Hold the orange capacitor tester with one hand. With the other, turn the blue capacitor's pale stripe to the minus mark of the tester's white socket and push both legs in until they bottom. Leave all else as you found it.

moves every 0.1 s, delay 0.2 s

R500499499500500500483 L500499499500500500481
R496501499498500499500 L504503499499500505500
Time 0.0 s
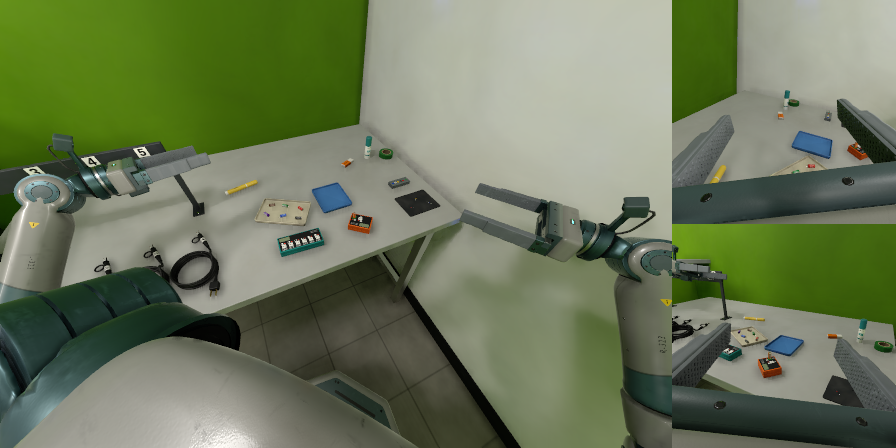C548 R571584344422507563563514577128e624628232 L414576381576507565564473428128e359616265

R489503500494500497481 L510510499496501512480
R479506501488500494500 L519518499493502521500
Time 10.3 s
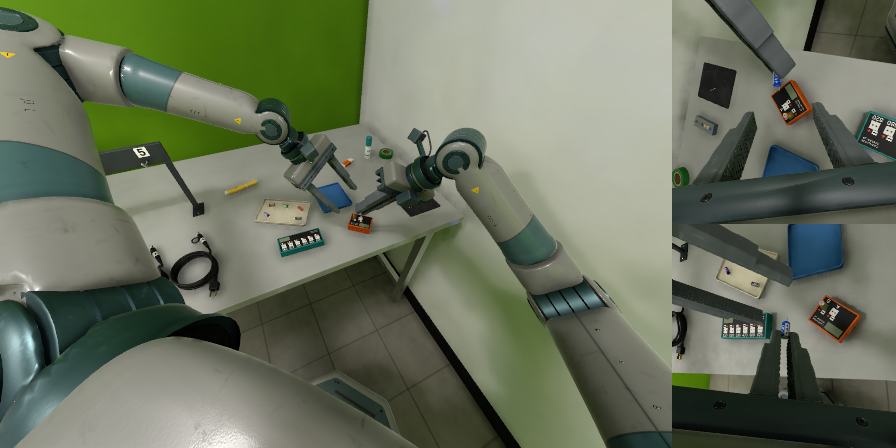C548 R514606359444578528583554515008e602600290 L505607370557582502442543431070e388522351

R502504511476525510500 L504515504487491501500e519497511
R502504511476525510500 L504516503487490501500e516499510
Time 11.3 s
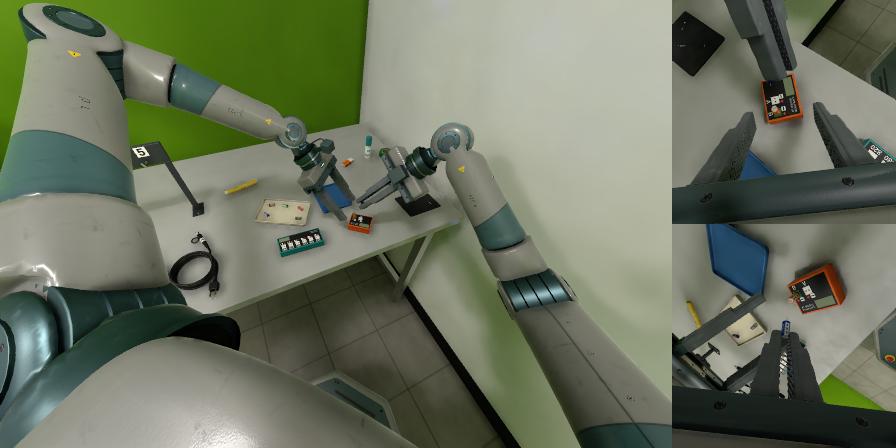C548 R515611369437576512538545419008e591603295 L508621375555582485465507407072e401522358

R501507509473524504500 Le506502503
R500508507476522503500
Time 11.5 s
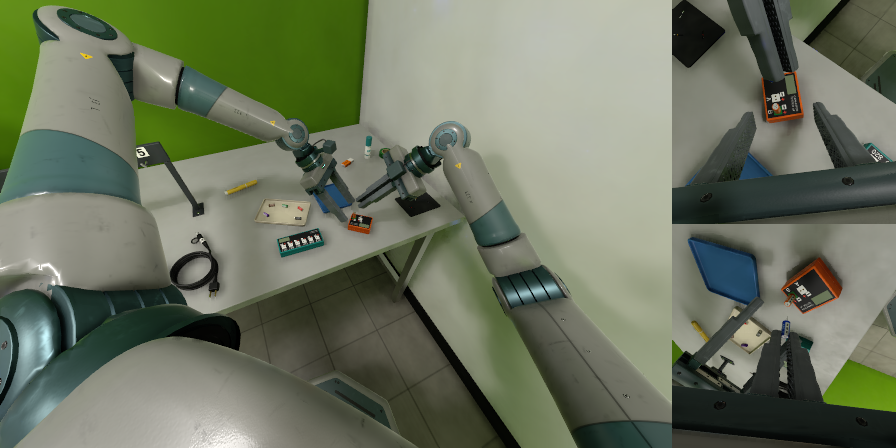C548 R515612371436576509524531408008e588602296 L508624375555582483468501405072e403523359

R500506505481518502500 L501498498500500500500
R500504502487511501500
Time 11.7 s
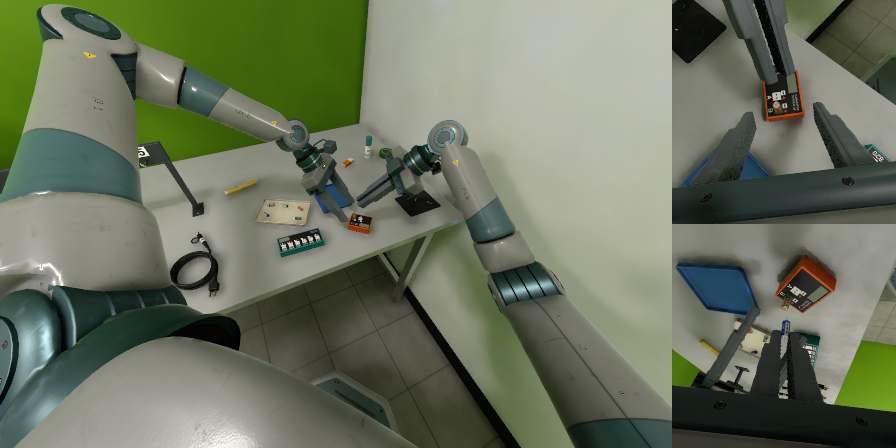C548 R515614373434575506509516402008e586601297 L508624376555582483470500405072e404523360

R501501500494506501500
R501500499 L500499499
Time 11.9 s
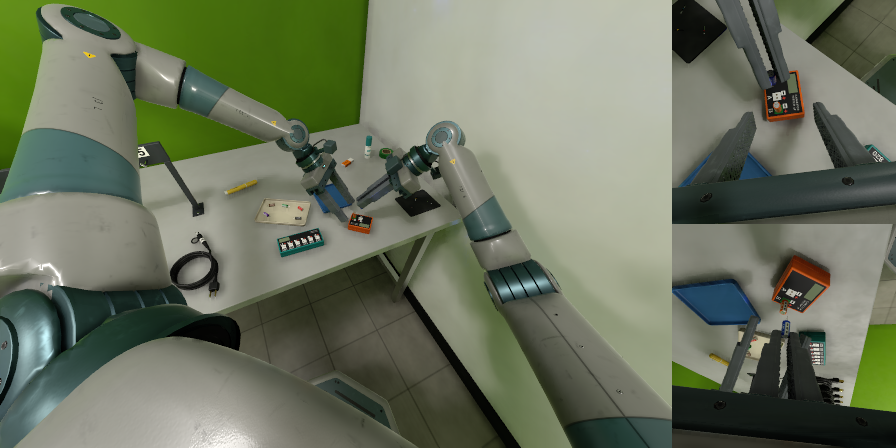C548 R515615374434575504498504400008e584601298 L508624376555582483470500405072e404523360

hold
hold
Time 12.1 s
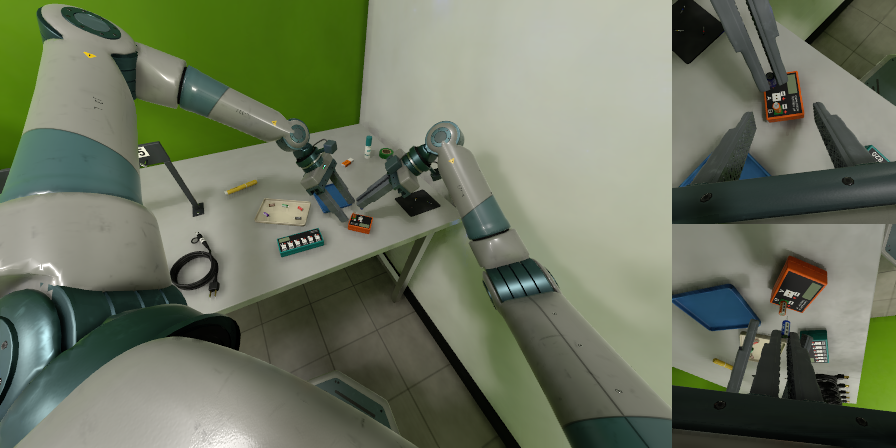C548 R515615375434575504495501400008e584600299 L508624375555582483470500405072e404523360

R500508499499499500500 L508511496
R500517499 L516522494
